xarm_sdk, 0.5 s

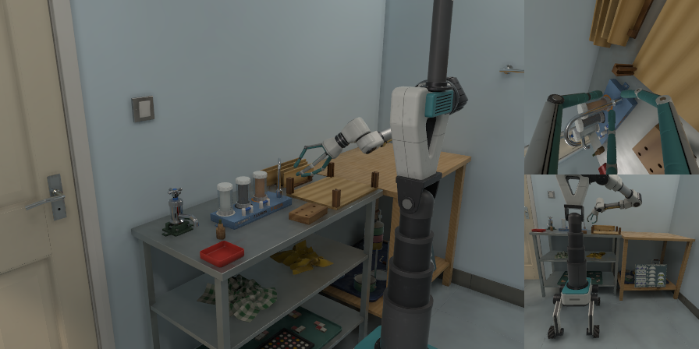R 548 -77 947, 67 38 -64, -72 11 -69, 41, tips 0 -27 200, 23 14 200, -23 14 200. Base. Camera -599 1311 1506, 67 -68 -30, -72 -70 -1
arm.set_servo_cartesian([548.2, -76.8, 947.2, -132.7, 20.5, -78.3])
arm.set_gripper_position(200)
arm.move_thumb(0.0, -27.0, 199.6)
arm.move_index(23.4, 13.6, 199.7)
arm.move_middle(-23.0, 13.6, 199.9)
base.move(0.0, 0.0, 0.0)

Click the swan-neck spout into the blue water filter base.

arm.set_servo_cartesian([552.3, -69.2, 941.6, -183.4, 35.4, -143.9])
arm.move_thumb(0.0, -26.9, 199.4)
arm.move_index(24.1, 14.0, 199.8)
arm.move_middle(-23.6, 13.5, 199.2)
